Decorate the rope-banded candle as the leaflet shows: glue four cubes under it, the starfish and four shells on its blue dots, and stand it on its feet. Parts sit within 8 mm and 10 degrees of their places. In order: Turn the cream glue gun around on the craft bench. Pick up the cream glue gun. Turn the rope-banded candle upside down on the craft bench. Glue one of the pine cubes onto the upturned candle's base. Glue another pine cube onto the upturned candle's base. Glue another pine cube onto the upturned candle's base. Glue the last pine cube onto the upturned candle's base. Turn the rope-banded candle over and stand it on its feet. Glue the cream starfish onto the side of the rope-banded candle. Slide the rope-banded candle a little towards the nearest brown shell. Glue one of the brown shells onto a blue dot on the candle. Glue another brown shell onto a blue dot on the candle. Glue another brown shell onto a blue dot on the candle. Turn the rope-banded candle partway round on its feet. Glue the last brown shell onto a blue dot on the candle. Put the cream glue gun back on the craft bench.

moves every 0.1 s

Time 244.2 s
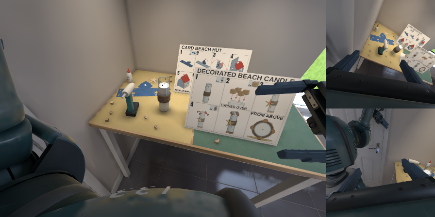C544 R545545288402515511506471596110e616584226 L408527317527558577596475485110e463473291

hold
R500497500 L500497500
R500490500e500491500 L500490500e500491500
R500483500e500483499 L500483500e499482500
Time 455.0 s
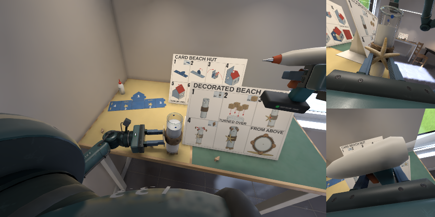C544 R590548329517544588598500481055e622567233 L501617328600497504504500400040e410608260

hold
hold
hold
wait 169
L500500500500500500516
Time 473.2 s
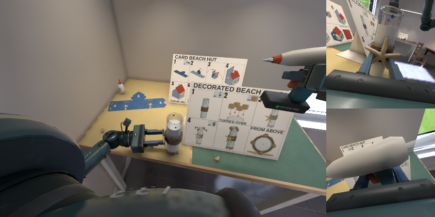C544 R590548329517544588598500481055e622567233 L501617328600497504504500400040e410609260

hold
hold
L500500500500500500493
hold
hold
L500500499500500500504
hold
hold
L500499500
Le503501498
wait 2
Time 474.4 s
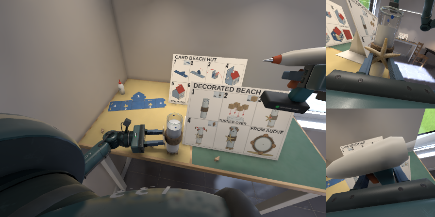C544 R590548329517544588598500481055e622567233 L501617328600497505505500400040e411609259

hold
L489500500501500499500
L478497501501502497500
L475488509501507491500
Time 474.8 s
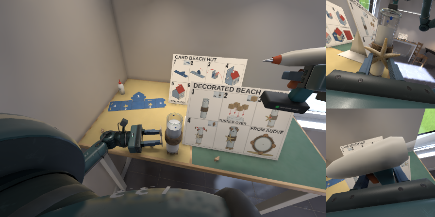C544 R590548329517544588598500481055e622567233 L497617328600495503504500400040e409608259

L481476519502511487500
L496466527501512489500
L510461529500511494500
L521459526499509498500
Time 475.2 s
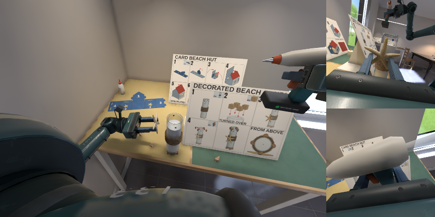C544 R590548329517544588598500481055e622567233 L494604337597481487487502401040e413608275

L526459522497508500500
L529459517497507502500
L530459514497507503500
L532459510497507504500
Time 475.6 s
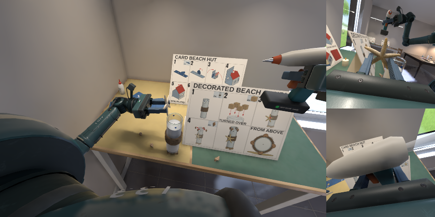C544 R590548329517544588598500481055e622567233 L506587345596483476476498403040e419604292

L533459506497506505500
L534459501497506506500
L534460498497506506500
L534461494498506506500
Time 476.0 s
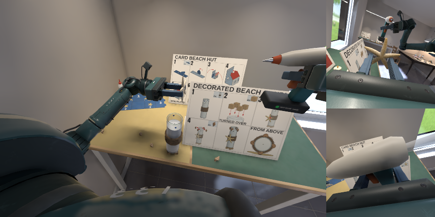C544 R590548329517544588598500481055e622567233 L520570346594489468467491406040e426598306

L534462490498505506500
L535463486499505506500
L535465482500504506500
L536469478503503505500
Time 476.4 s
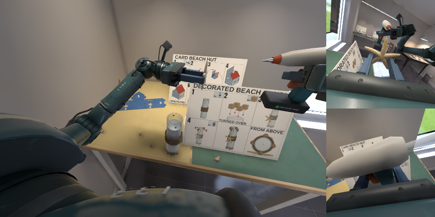C544 R590548329517544588598500481055e622567233 L535554340592497461461487409040e434590317

L538473475505502503500
L539481475509500500500
L538490478511498498500
L532496483509498498500
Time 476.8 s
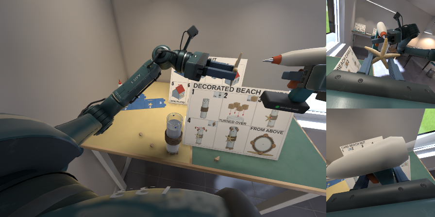C544 R590548329517544588598500481055e622567233 L551546330592503460460497408040e445585322

L523499489
L512500494
L504501498
hold
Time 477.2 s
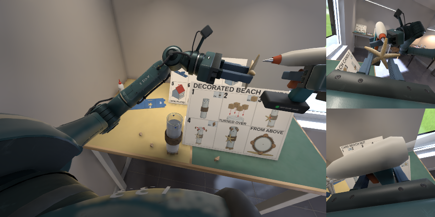C544 R590548329517544588598500481055e622567233 L558546327592504461461500408040e449584323

hold
R500499500500500500506 L500494500
L501489500
L502487500
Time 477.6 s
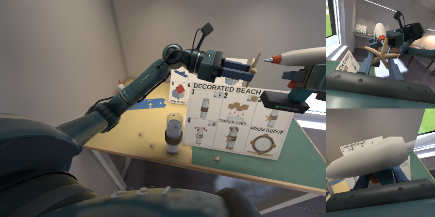C544 R590548329517544588598500481054e622567233 L558544327592504461461500408040e450583323

L503489499
hold
L501498500
hold
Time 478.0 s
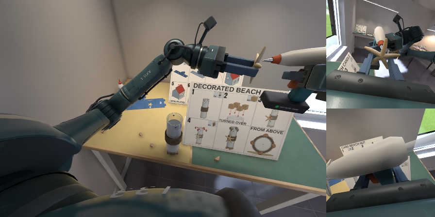C544 R590548329517544588598500481054e622567233 L559541327592504461461500408040e451581324

R500500500500500500490 L500499500
hold
hold
R500499499
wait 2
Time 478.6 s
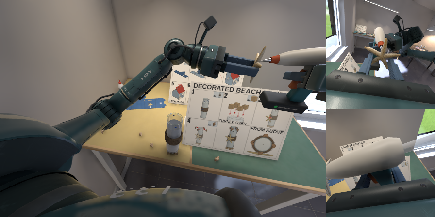C544 R590548329517544588598500481048e622567233 L559541327592504461461500408040e451581324

hold
R499499500500500500508
hold
R500499500500500500508
hold
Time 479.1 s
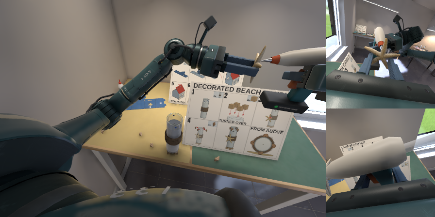C544 R590548329517544588598500481051e622567233 L559541327592504461461500408040e451581324

R500499499500500500508
hold
R499499500500500500508
R500499500
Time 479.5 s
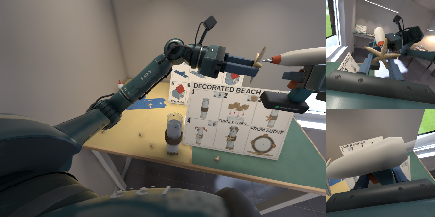C544 R590548329517544588598500481053e622567233 L559541327592504461461500408040e451581324

R500499500500500501508
hold
R500499499500500500508
L498500501500500499500
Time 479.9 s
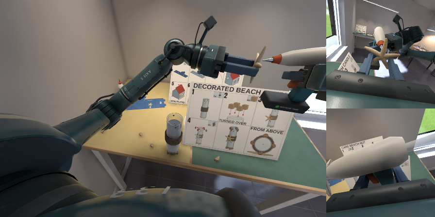C544 R590548329517544588598500481055e622567233 L559541327592504461461500408040e451581324

R499500500500500500508 L489499505499499498500
L477499511498496497500
R499499500 L465498521496490494500
L458499529493485491500e462520482
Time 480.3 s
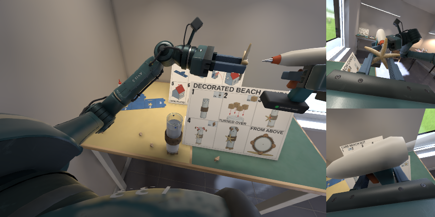C544 R590548329517544588598500481055e622567233 L550540332595498468468499405040e443585322

L453502532492483491500e459522476
L451508531491483491500
L451515526491484493500
L452523519492486494500
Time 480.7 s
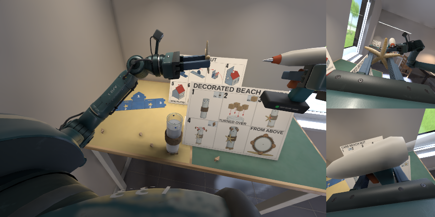C544 R590548329517544588598500481055e622566233 L530544345598484493491489401040e426593310

L453530511493488496500
L456537504494490497500
L460541496495492499500
L464544491495493500500
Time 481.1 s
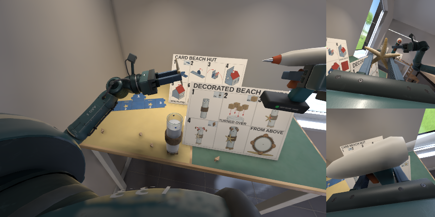C544 R590548329517544588598500481055e622567233 L511558347597480510506481402040e412601291

L467546487497495501500
L470549484498496501500
L473550481499497502500
L476551480499498503500
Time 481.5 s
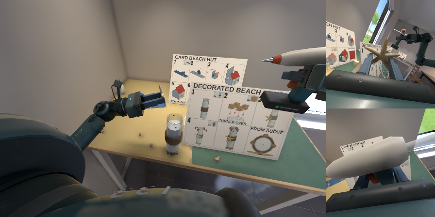C544 R590548329517544588598500481055e622567233 L498578341597482518513477404040e407606269

L479552479500500504500
L481553479501501505500
L485554479503502507500
L489555478505503508500
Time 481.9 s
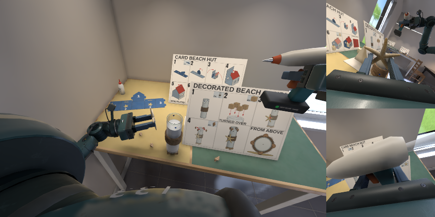C544 R590548329517544588598500481055e622567233 L490600333598489517515480403040e407607254

L499554479509505512500
L509549482512508514500
L518533489511508512500
L521514496507505508500
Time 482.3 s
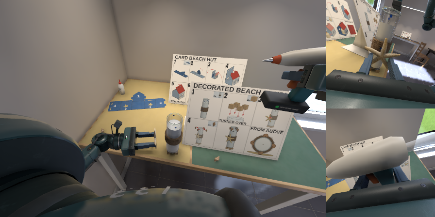C544 R590548329517544588598500481055e622566233 L493619325600504508508496400040e408607253

L514504499504502505500
hold
L500499500500500500500
hold
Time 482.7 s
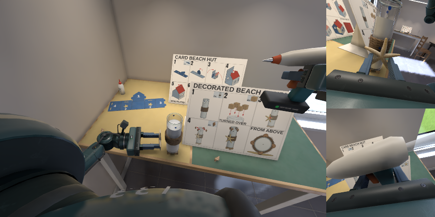C544 R590548329517544588598500481055e622567234 L497620325600508506506500400040e408608255

hold
L500500500
L501498502
L503494505
L505492506
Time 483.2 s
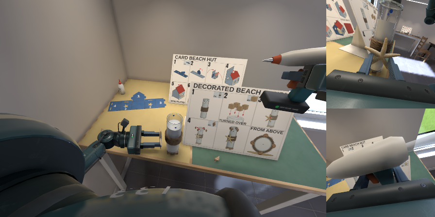C544 R590548329517544588598500481055e622567234 L498619327600508506506500400040e408608256

L508493505
L508496503
L506499501
L503500500
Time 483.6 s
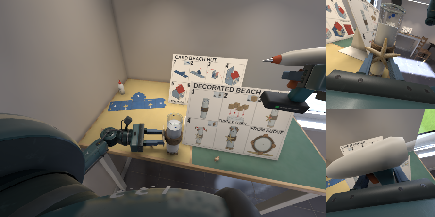C544 R590548329517544588598500481055e622566233 L500618328600508506506500400040e409608259

L502500500
L502500500
L503500500
hold
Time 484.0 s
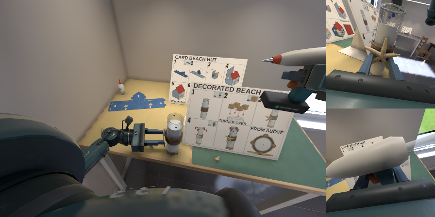C544 R590548329517544588598500481055e622567234 L501617328600508506506500400040e410608259

hold
hold
hold
hold
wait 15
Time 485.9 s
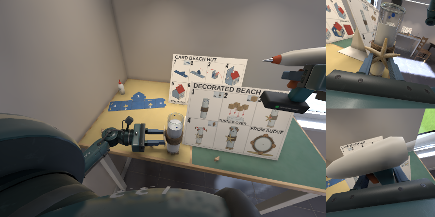C544 R590548329517544588598500481055e622566233 L502618328600507506506500400040e410609259

hold
hold
hold
hold
L500500500500500501500
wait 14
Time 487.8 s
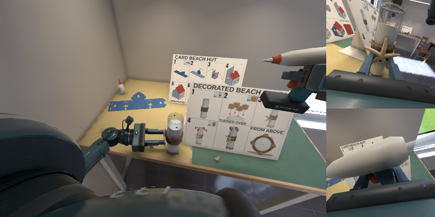C544 R590548329517544588598500481055e622566233 L502618328599508506506500400040e410608259

hold
hold
hold
hold
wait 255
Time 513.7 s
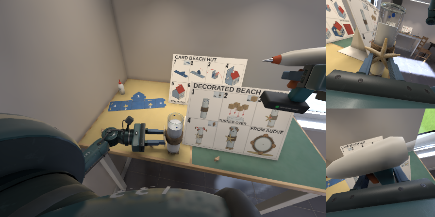C544 R590548329517544588598500481055e622566233 L502618328599508506506500400040e410608259

L500500500500500500516
hold
hold
hold
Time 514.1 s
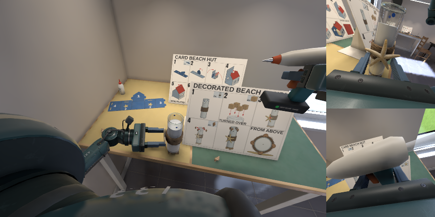C544 R590548329517544588598500481055e622566233 L502618328599508506506500400056e410608259

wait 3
L500501499
L500502499
L500502500
L500501500
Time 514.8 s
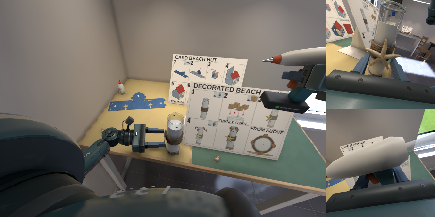C544 R590548329517544588598500481055e622566233 L502618328599508506506500400056e410609259

hold
hold
L500500500500500500479
hold
hold
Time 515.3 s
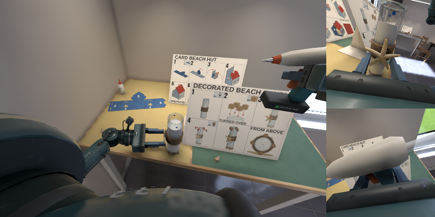C544 R590548329517544588598500481055e622566233 L502618328599508506506500400046e410609259

hold
hold
hold
L500500500500500499492
hold
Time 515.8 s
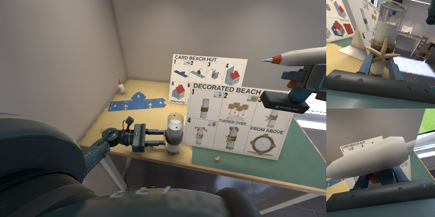C544 R590548329517544588598500481055e622567233 L502618328600508506506500400040e410609259

L500500500500500500500
L500500500500500500504
hold
hold
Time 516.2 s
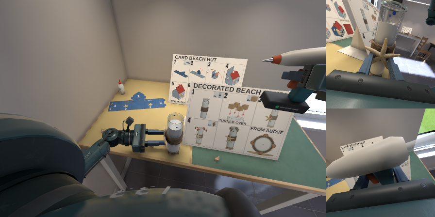C544 R590548329517544588598500481055e622566233 L502618328600508506506500400040e410609259

hold
hold
L488499499500502500500
L478495498500505498500
L476482498499512494500
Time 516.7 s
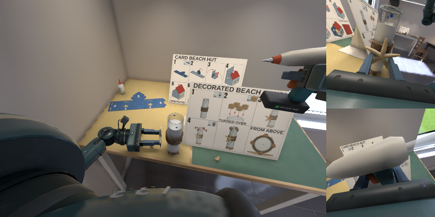C544 R590548329517544588598500481055e622567234 L496617327600506501501499400040e408608259

L481466499497518490500
L491452503496517490500
L503445505495512492500
L511443507494508495500e505497529
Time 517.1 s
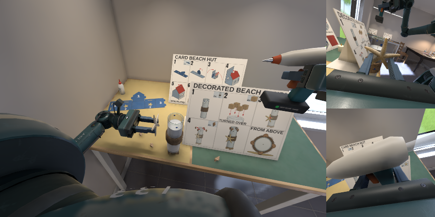C544 R590548329517544588598500481055e622566233 L494597328598493479479495402040e407605271

L515444509494505496500e506497529
L518446511494503497500e506494530
L521446511494502498500e507492532
L523448512494501499500e509491533
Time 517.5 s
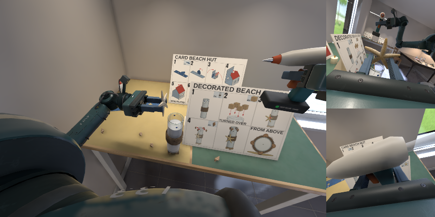C544 R590548329517544588598500481055e622566234 L502574333596488475474487404040e409603284

L525449512493499500500e511490534
L528451512494498500500e513487535
L530453512494498501500e515484537
L535456511495498502500
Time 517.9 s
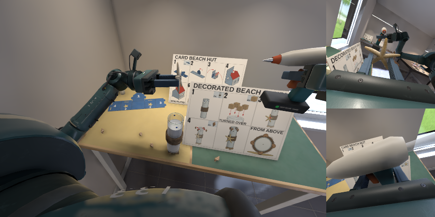C544 R590548329517544588598500481055e622566234 L514553337597487478475478406040e415597299

L539460508496498502500
L545468503499498503500
L550476498502500504500
L553488490507503504500
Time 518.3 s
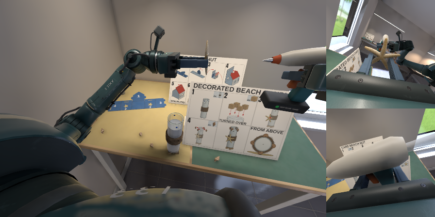C544 R590548329517544588598500481055e622566234 L533541338597491478476477406040e426589315

L554498484512506504500
L550505479517510503500
L543507478519513503500
L533506482514510502500
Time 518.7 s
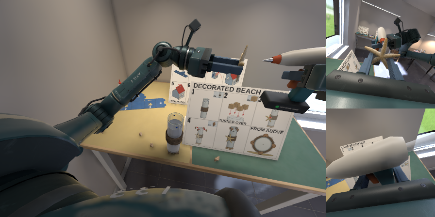C544 R590548329517544588598500481055e622566234 L553542330593502463463497407040e444584323

L524504488
L513502494502501500500
hold
hold
hold
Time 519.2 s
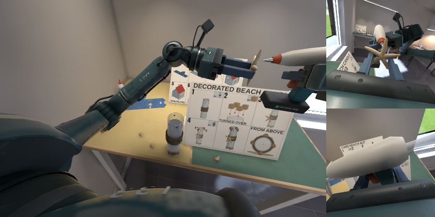C544 R590548329517544588598500481055e622566234 L558543327592504461461500408040e450583324

R500499499500500500506 L500495500
L501490499499500500500
L502488498
L502490498
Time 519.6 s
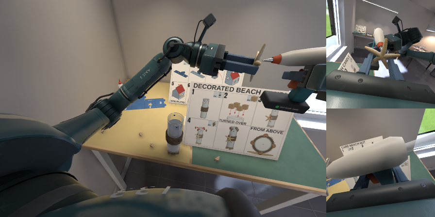C544 R590548329517544588598500481054e622566233 L558539327592503461461500408040e451581325

L502493499
hold
hold
R500499500500500500490
hold
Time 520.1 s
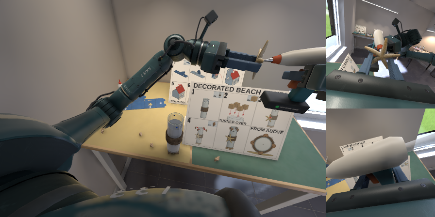C544 R590548329517544588598500481054e622566233 L559538327592503461461500408040e452580325

hold
hold
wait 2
R499500500500500500508
hold
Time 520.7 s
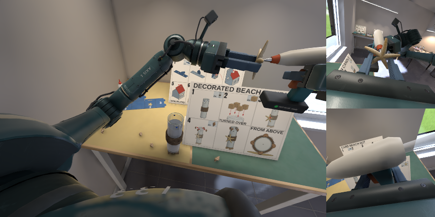C544 R590548329517544588598500481050e622566234 L559538327592503461461500408040e452580325

R500499499500500500508
R500499499
R500499499501500500508
hold
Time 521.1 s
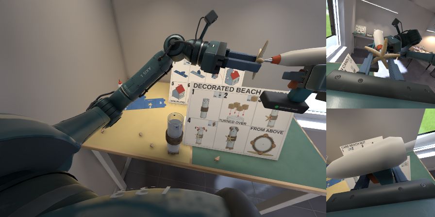C544 R590548329517543588598500481052e622567233 L559538327592503461461500408040e452580325

R500499500500500500508
hold
R500499500500500500508
hold
R500499499500500500508
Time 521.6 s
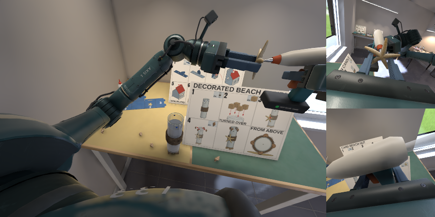C544 R590548329517544588598500481055e622566233 L559538327592503461461500408040e452580325

L498500501
R499499500500500500508 L488499505499500500500
L476500510497499499500
L464503516494497498500
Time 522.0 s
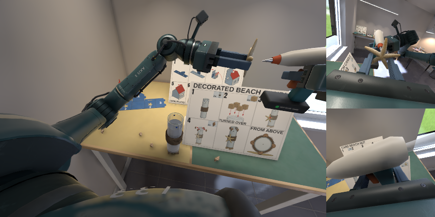C544 R590548329517544588598500481055e622566233 L552538330592502462462497408040e448581325

L457508521491496497500
L454513523491495496500
L452519522492494496500
L452525519494493496500
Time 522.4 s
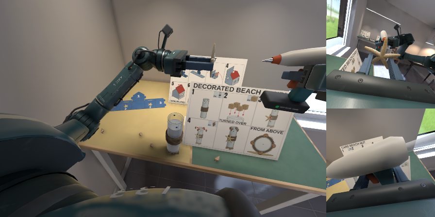C544 R590548329517544588598500481055e622566233 L532544339595493470469487406040e432588318

L453529516496492496500e465522467
L455532512497491496500
L457535508498491496500
L459538503499491497500
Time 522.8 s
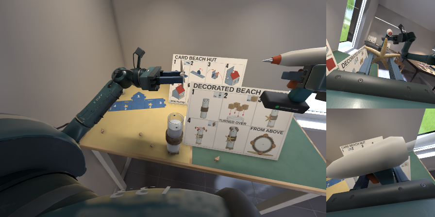C544 R590548329517544588598500481055e622567233 L514558344598486483481485403040e418596303

L461541499499491498500
L463544495500491498500
L465546492500491498500
L469546488501491499500
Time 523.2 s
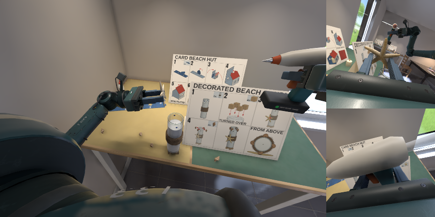C544 R590548329517544588598500481055e622567233 L498577342599484497494485401040e408603283

L472548485502491500500
L475550483502492501500
L479551481503492503500
L485552479504493505500
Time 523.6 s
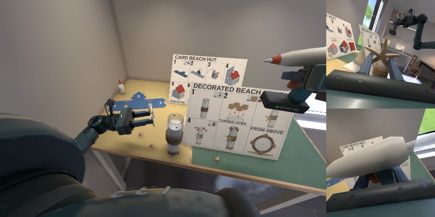C544 R590548329517544588598500481055e622567233 L488597335599486509507489401040e407606262

L492552479504495508500
L507549481505499514500
L522542485506502518500
L528525492505502514500
